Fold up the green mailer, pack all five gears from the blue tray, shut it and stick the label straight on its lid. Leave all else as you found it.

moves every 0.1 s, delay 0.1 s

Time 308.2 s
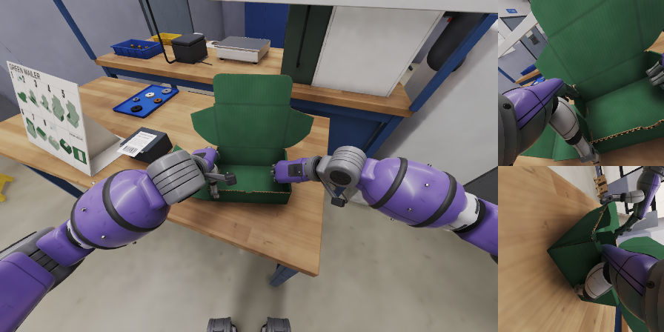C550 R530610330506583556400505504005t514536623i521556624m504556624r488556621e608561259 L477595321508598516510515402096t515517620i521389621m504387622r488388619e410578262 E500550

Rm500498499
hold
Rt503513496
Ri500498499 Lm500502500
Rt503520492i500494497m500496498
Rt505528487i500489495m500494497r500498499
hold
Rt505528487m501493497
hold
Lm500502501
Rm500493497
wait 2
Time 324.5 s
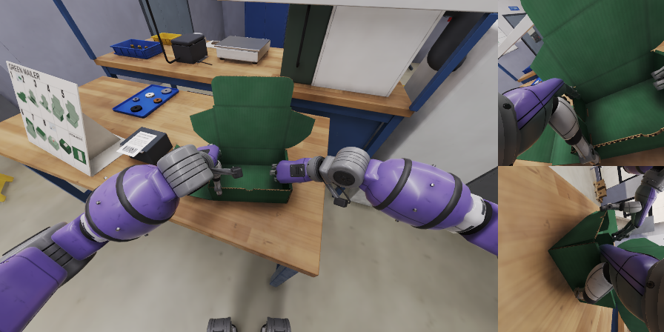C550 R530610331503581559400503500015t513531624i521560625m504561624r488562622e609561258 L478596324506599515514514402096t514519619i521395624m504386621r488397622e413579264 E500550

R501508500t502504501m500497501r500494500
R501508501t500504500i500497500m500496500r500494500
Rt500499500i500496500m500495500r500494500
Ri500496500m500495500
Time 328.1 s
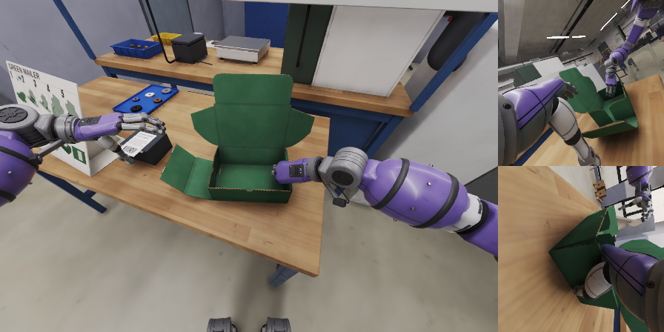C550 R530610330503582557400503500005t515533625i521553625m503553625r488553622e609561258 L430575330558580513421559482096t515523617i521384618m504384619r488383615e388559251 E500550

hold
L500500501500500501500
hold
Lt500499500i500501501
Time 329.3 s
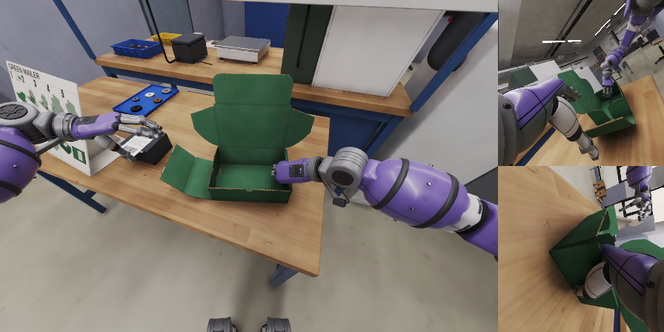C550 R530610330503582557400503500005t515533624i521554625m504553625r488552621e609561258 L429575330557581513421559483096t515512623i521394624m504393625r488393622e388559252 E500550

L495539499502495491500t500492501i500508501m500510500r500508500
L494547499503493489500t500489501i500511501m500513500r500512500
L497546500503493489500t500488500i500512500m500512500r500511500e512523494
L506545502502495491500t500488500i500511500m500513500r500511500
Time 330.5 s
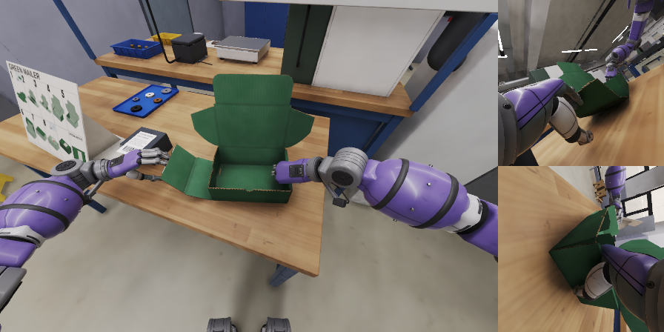C550 R530610330503582557400503501005t514533624i521554625m504553625r488552621e609561258 L433602331570567523436574479057t515488624i521416626m504416625r488416622e397574249 E500550

L522481502499509500500t500499500i500501500m500501500
L526477503499512501500t500506500i500499500
L529476504500514502500
L530480504500514502500
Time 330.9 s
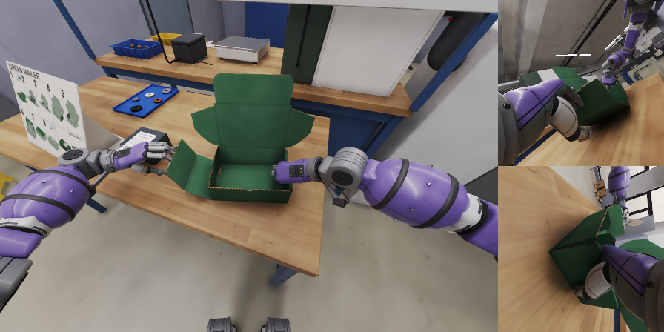C550 R530610330503582557400503500005t514533624i521554625m504553625r488552621e609561258 L442595331572568513433573487053t515486624i521418626m504418625r488416622e399572255 E500550

L531484504500514501500
L532489503500513501500e514495524
L533493502500509501500i500499500e510498515
L533496500500503502500e507503505
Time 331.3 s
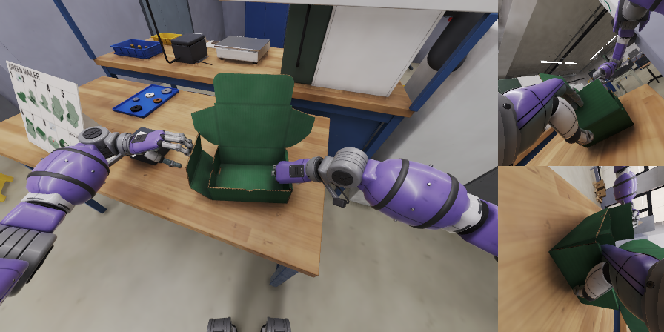C550 R530610330502582557400503500005t514533624i521554625m504553625r488552621e609561258 L455588332572570499430572501056t515489624i521418626m504417625r488416622e404571264 E500550

L534500498i500498500e506507499
L533503498500500501500
L531508499499500501500
L529510499500500502500
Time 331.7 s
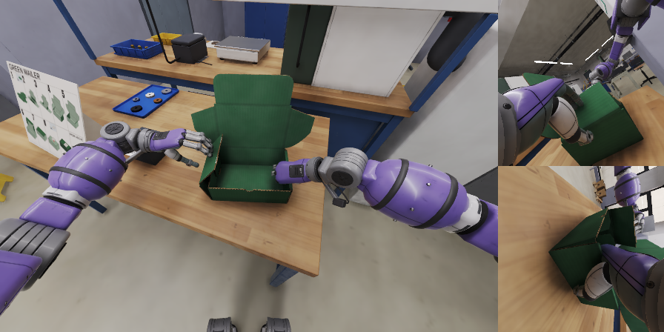C550 R530610331503582557400503501005t514533624i521554625m504553625r488552621e609561258 L469589331570571498429570502057t515489624i521417625m504417625r488416622e408574265 E500550

L521509499500500505500
L512507500500500509500
L507506501501500513500i500501500
L507506501501500517500
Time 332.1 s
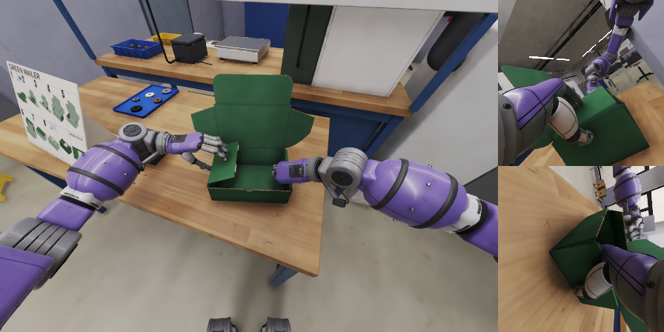C550 R530610331503582558400503501005t514533624i521553625m504553625r488552621e609561258 L476592331563577498423563502057t515489624i521416626m504417625r488416622e408573266 E500550

L507506500500500519500
L506506500500500518500
L505507501500500517500
L504508501500500515500m501500501
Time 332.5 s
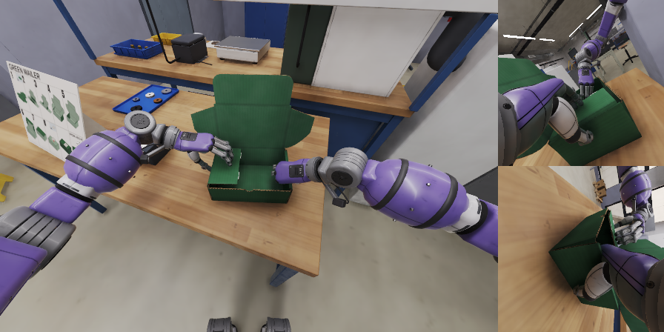C550 R530610331503582558400503501005t514533624i521554625m504553625r488552621e609561258 L478595331541591499409541502057t515489624i521417626m504417625r488416622e407569270 E500550

L504509500501500515500e499490509
L504510500500500514500
L504510500500500513500
L504511501500500513500
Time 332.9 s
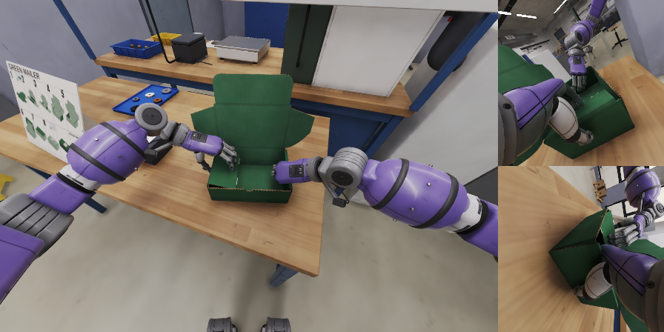C550 R530610330503582557400503501005t514533624i521554625m504553625r488552621e609561258 L479599331519598499402519502057t515489624i521417626m505417626r488416622e408565273 E500550

L503512500500500512500m499500500
L503511500500500511500
L502508501500500507500
Lm500501500
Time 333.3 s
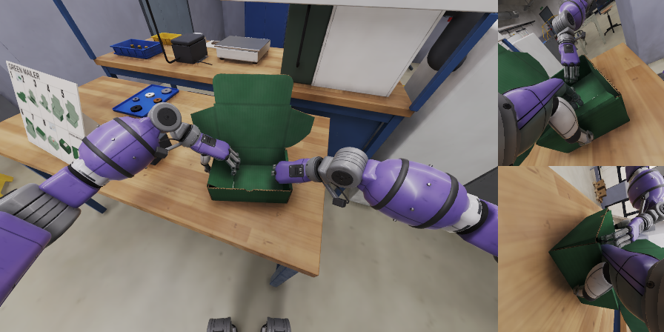C550 R530610330503582558400503501005t514533624i521554625m504553625r488552621e609561258 L479603330505600499400505502057t515489624i521417626m504416626r488416622e410564276 E500550

hold
hold
hold
L500502501507501501500
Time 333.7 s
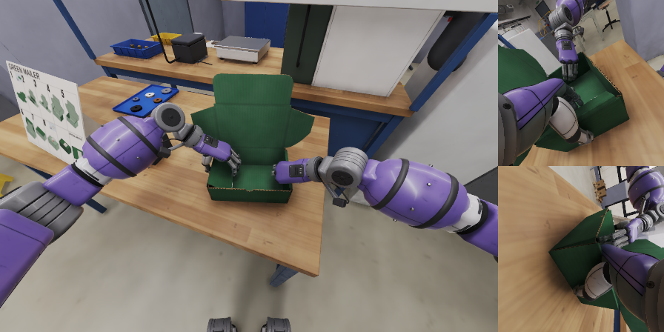C550 R530610330503582557400503501005t514533624i521554625m504553625r488552621e609561258 L479604331504600500400504502057t515489624i521417626m504417626r488416622e410564276 E500550

L501503501514501501500
L501503501518502501500
L501503501517502501500
L501504502517502501500
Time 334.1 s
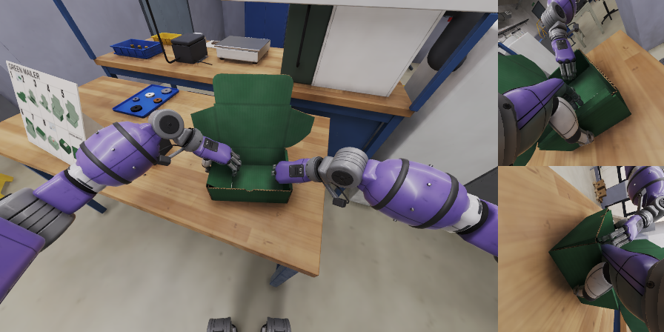C550 R530610330503582558400503501005t514533624i521553625m504553625r488552621e609561258 L479605332503598522400501505058t516490624i521417625m504417626r488416622e406565271 E500550

L500504503517502501500t499499500
L500504502517502501500
L500504502517501501500
L501504502517502501500
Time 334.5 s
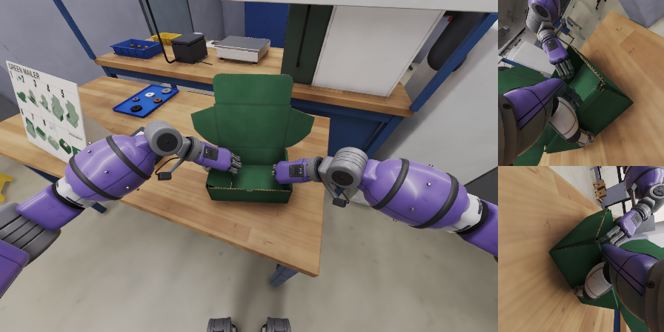C550 R530610330503582558400503501005t514533624i521554625m504553625r488552621e609561258 L479605333502590543400499508058t515490624i521416626m504417626r488416622e402567265 E500550

Rt501512497i499493497r500499500 L500506502516502501500t501494500i500503499m500502499r500503500
L498508501511501500500t502491500i500505500m500503499r500506500
L495510500t503492500i499507500
L494512500t502493500i499506500
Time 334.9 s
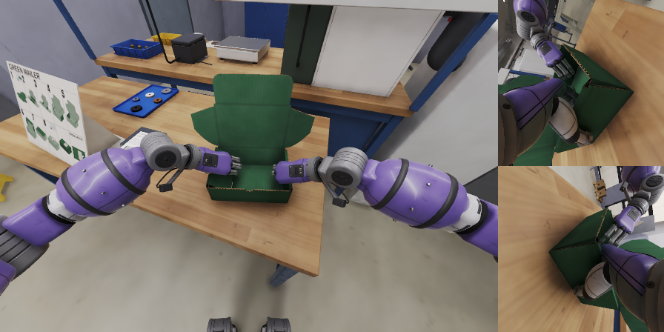C550 R530610331503582558400503501005t514533625i521553625m504553625r487553622e609561258 L479605335503581558401496510056t513487624i522414625m504419625r488421622e400568262 E500550

L494512500
L494509501i499508500
L495504501t500495500i499510500m500504500r500502500
L495502501t500494499i499510499r500503500
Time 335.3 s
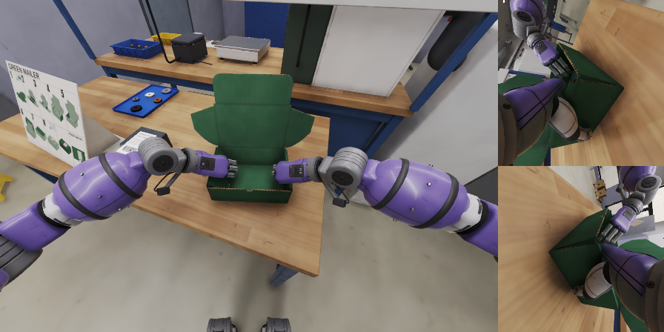C550 R530610330503582557400503501005t514533625i521553625m504553625r487552622e609561258 L477608334503581558401497510049t515482624i521417625m504420625r488422622e399568260 E500550

L495501501t501492499i499509499m500504500r500504500
Lt501491499i500510499m500505500r500504500
Lt501492499i500511499m500505500r500504500
L497500502t501492499i499512499m500506500r500504500
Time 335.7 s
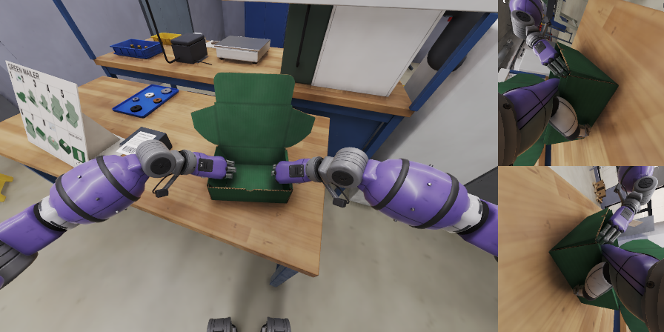C550 R530610330502582558400503500005t514534625i521554625m504553625r487553622e609561258 L476608334503581559400497509036t515473623i522421625m504424625r488427622e398568259 E500550

Lt501491498i499513499m500506499r499503500
L497499502t501489497i499514498m500507498r499503500
L497499502t501488497i499515498r500503500
Lt501487496i499515497m500507498
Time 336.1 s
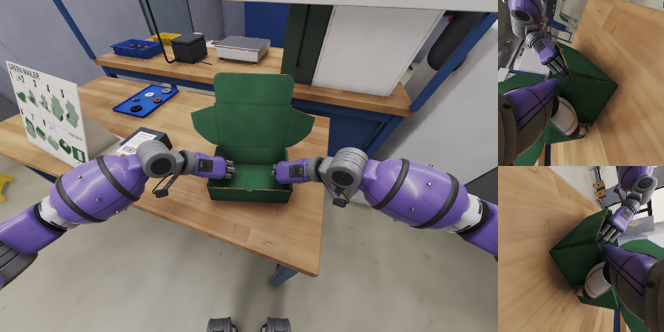C550 R530610330502582558400503500005t514534625i521554625m504553625r487553622e609561258 L475608334502581559400496509031t515471623i522423626m504428625r487432622e398568259 E500550

Lt502486496i499516497r500502500
Lt502485496i498516497m500507499
Lt502484495i498517496
Lt502482494i498517496m501507498r500501500
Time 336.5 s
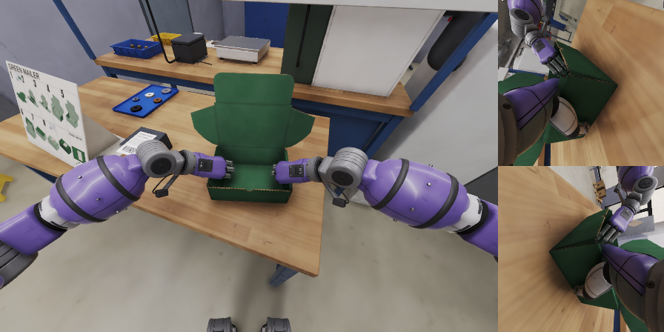C550 R530610330502582558400503500005t514534625i521554625m504553625r487553622e609561258 L475608334502581559400496509025t516470623i521428625m504431625r487433622e398568259 E500550

Lt502481493i499516496m501507498r500502500
Lt502480493
Lt502479492i500515496r500502500
Lt502477492i500516496m500507498
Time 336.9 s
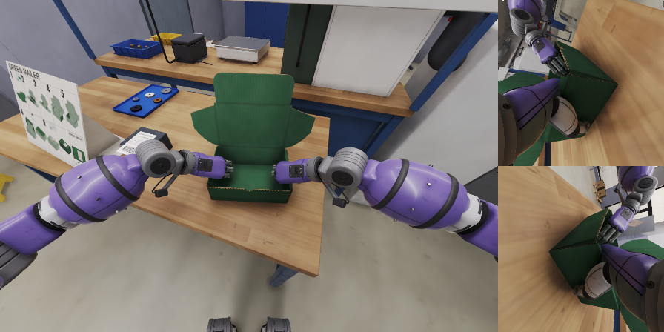C550 R530610330502582558400503500005t514534625i521554625m504553625r487553622e609561258 L475608334502581559400496508022t516469623i521430625m505433624r487435622e398568259 E500550

Lt502476491i500516496r500502500
Lt502475490i499517495m500508498
Lt502474489i499518495m500508498r500502500
Lt502473489i499518495m500508498
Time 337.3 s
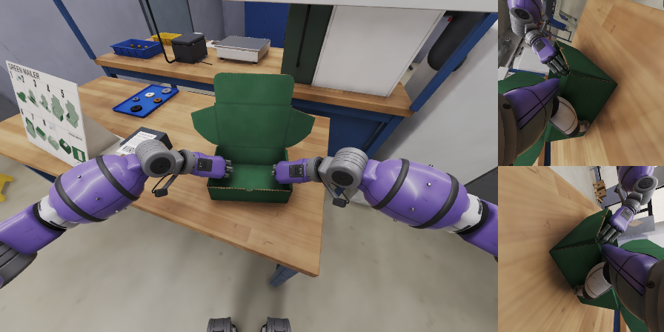C550 R530610330502582558400503500005t514534625i521554625m504553625r487553622e609561258 L475608335501581558400496508018t516467623i521433625m505435625r487437622e398568259 E500550

Lt503472489r500502500
Lt503472488
hold
Lr501504498
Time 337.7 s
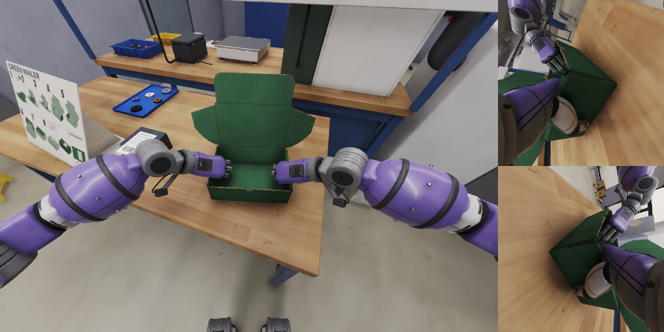C550 R530610330503582558400503500005t514533625i521554625m504553625r487552622e609561258 L475608335501581558400496508016t515467623i521434625m504436625r487438622e398568259 E500550

L501501499
L500506499
L500510498
L500512498
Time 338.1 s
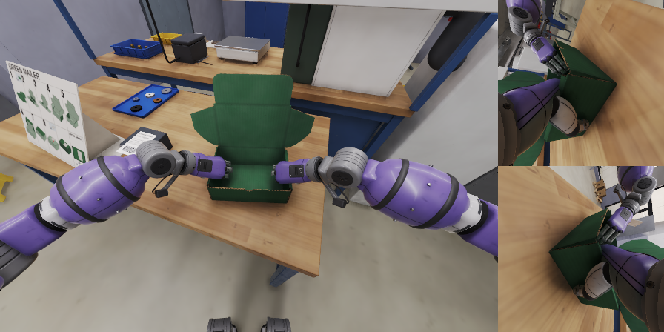C550 R530610330503582558400503501005t514533625i521554625m504553625r487553622e609561258 L475609335501581559400496508015t515466623i521436625m504437625r488440621e398568259 E500550

L499514498i500513495
L499514498t504474489i499515494m500506497
Ri500494498r500498499 Li499514495
hold
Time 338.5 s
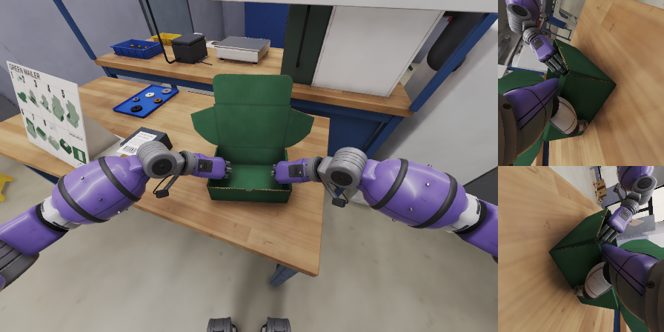C550 R530610331503582558400503501005t514533625i521554625m504553625r487552622e608561258 L474610335500582558400495507012t514466623i520438624m504439624r488441620e398569260 E500550

Lr500502500
hold
hold
L498515499t504478491i500510496m500503499r500501500
L496516499t504483494i500507498m500502500r500499500
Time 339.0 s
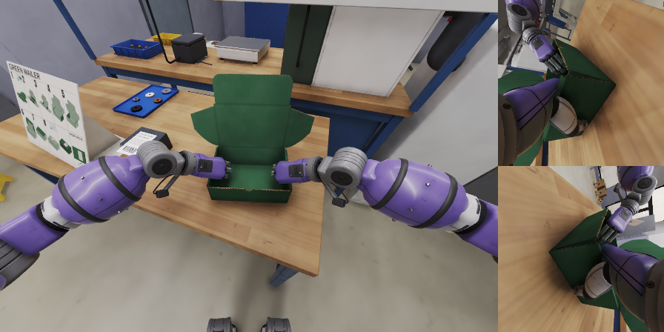C550 R530610331503582558400503501005t514533625i521554625m504553625r487552622e608561258 L474610335500582558400495507011t513466623i520439624m504440623r488442621e398569260 E500550

Lt503486496i500505498m500501500
Lt503489497i500504499m500500499
Lt503491498i500503499m500499500
Lt503492498
L496516499t503493498i500502499
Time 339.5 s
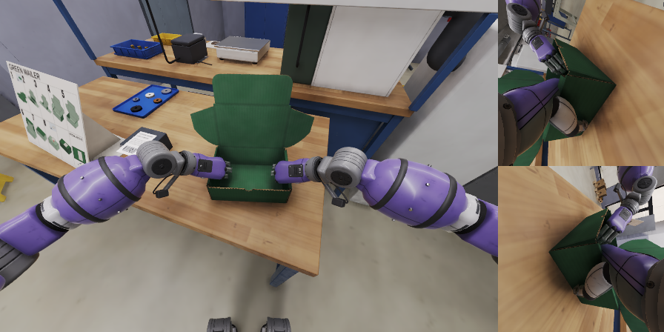C550 R530610331503582558400503501005t514534625i521554625m504553625r487553622e608561258 L474610335500582557400496507014t513467623i520438624m504438624r488441621e398569260 E500550

Lt503493498
L496515499t502495499i500501500
L497506499t501498500i500501500
L498498500t500501500i500501500r500499500
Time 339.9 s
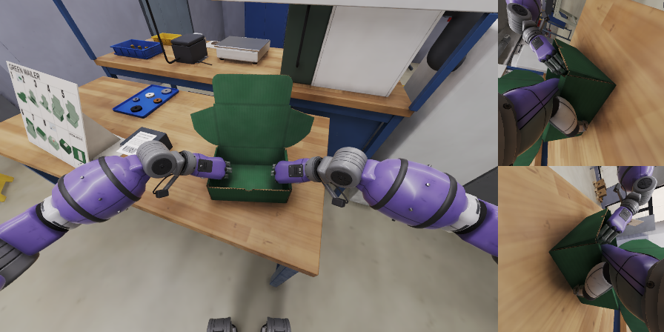C550 R530610331503582558400503501005t514534625i521554625m504553625r487552622e608561258 L474610334500582557400495507015t513467623i520437625m504438624r488440621e398568260 E500550

L498497500i500500499m500499500
L498498500
L499500500i500501500
Li500502500
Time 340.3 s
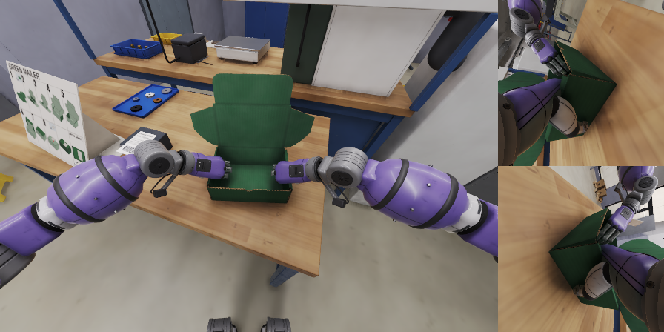C550 R530610330503582558400503501005t514534625i521554625m504553625r487552622e609561258 L474609334502581558400496509018t513468623i520435625m504436624r488439621e398568259 E500550

Lt502500501i501497501m500501501r500502501
Lt502503501m500503501r500504501
L498501501i500499500m500499500r500502500
Lt501490497i500507498m500502498r500499499
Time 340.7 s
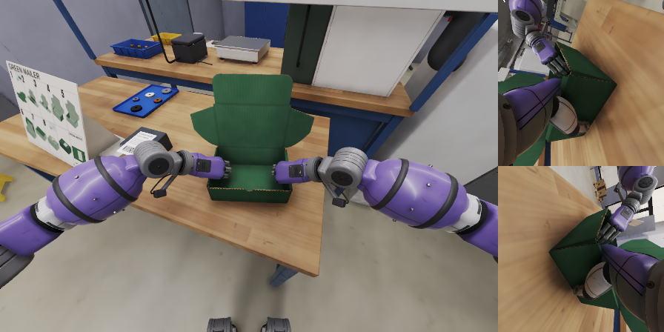C550 R530610330503582558400503501005t514534625i521554625m504553625r487552622e609561258 L474609334503581559400497509021t515471624i521432625m504437625r488441622e397568259 E500550

Lt502477492i499514496m500505497
Lt503471488i499518495m500508497r500502499
Lr500504499
Lt503475489i500514495m500507498
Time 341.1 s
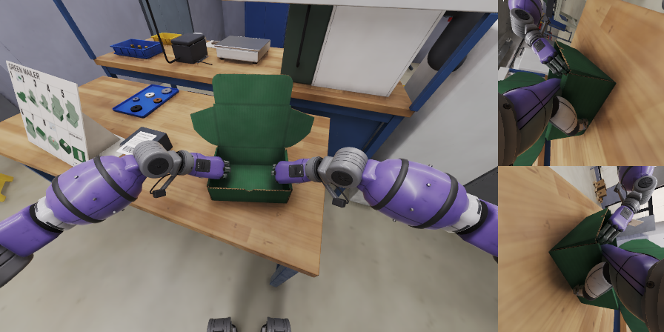C550 R530610330503582558400503501005t514533625i521554625m504553625r487552622e609561258 L473609334501581558400496508008t515463622i520440624m504440623r488441621e397568259 E500550

Lt504475489i500514495m501507498r500503499
Lt504474489
hold
hold
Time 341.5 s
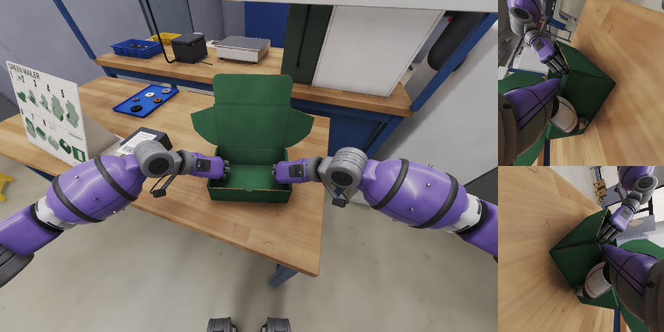C550 R530610330503582558400503501005t514533625i521554625m504553625r487552622e609561258 L473609334501581558400496508007t515463623i521441624m505441624r487442621e397568259 E500550

hold
L502501499r500503499
hold
L503501499
hold
Lt504474488
hold
L502503499t503478490i499510496m500504498
L501509499t503481493i499508497m499503499r501502500e499499498
L500514498t503483494i500507498r501501500
L499518498t503485494i500506498m500502499
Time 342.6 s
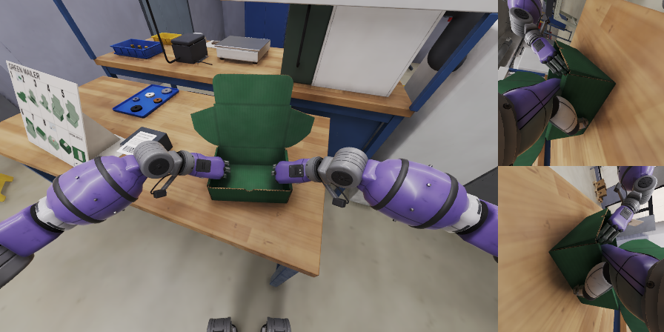C550 R530611331503582558400503501005t514533625i521554625m504553625r487552622e609561258 L474610335502581559400497508007t514464623i521441624m504442624r488443621e397568259 E500550

L498520499t503485495
L498520499t503486495i500504498
Lt503487496m500501500
hold
